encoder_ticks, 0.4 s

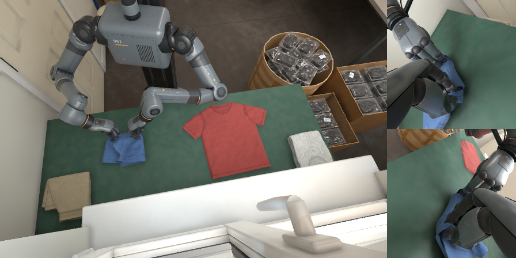R joints 25 44 -25 124 79 -82 -54, 477 -88 40, 24 7 -97, -27 96 0, 0, tips 17 38 123, 24 54 125, 6 55 125, -13 48 122. L joints 21 43 -38 137 44 -75 -11, 448 44 43, 25 7 -96, -27 96 0, 0, tips 17 -46 121, 25 -59 125, 6 -56 125, -13 -52 121. Torso joints 539. Base. Camera 768 350 974, -37 -4 -93, -13 99 1
2327,2554,1768,3457,2950,1117,1429,0,17,38,123,24,54,125,6,55,125,-13,48,122,2289,2542,1614,3611,2545,1194,1921,0,17,-46,121,25,-59,125,6,-56,125,-13,-52,121,539,0,0,2048

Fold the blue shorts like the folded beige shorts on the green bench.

2341,2554,1769,3439,2967,1100,1432,23,17,23,124,25,70,125,6,69,124,-14,66,121,2284,2538,1637,3605,2580,1181,1911,23,17,-24,124,26,-70,125,6,-70,125,-14,-69,121,538,0,0,2048
